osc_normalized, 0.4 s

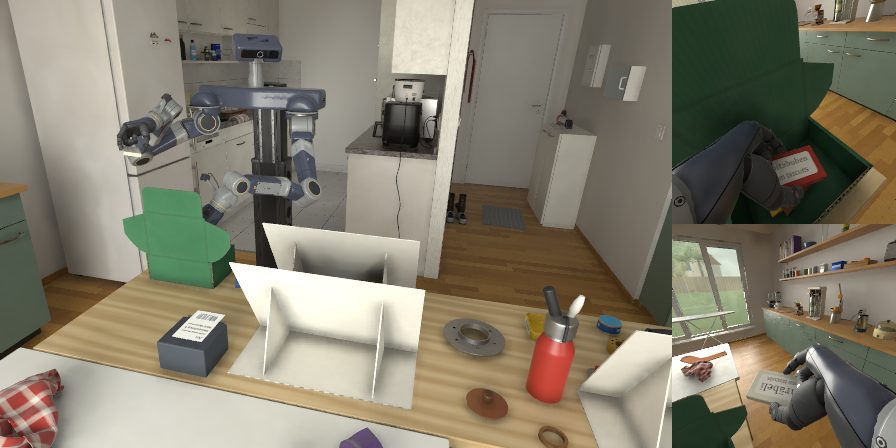R 520 -238 386, 64 30 -71, 62 -75 24, 27, tips 15 21 124, 15 82 125, 6 45 63, -10 43 56, -22 42 51. L 604 -1 121, -12 -41 -91, -96 27 0, 34, tips 17 -10 125, 15 -75 125, 6 -45 62, -10 -43 56, -22 -42 51. Base. Camera 1740 725 687, -91 -20 -36, -23 97 3

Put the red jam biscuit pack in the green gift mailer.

[0.000, 0.000, 0.000, 0.000, 0.000, 0.000, 0.75, 0.000, 0.000, 0.000, 0.000, 0.000, 0.000, 0.000, 0.000, 0.000, 0.000, 0.000, 0.000, 0.000, 0.000, 0.000, 0.027, 0.007, -0.393, 0.000, 0.000, 0.000, 0.61, 0.000, 0.000, 0.000, 0.000, 0.000, 0.000, 0.000, 0.000, 0.000, 0.000, 0.000, 0.000, 0.000, 0.000, 0.000, 0.000, 0.000, 0.000]
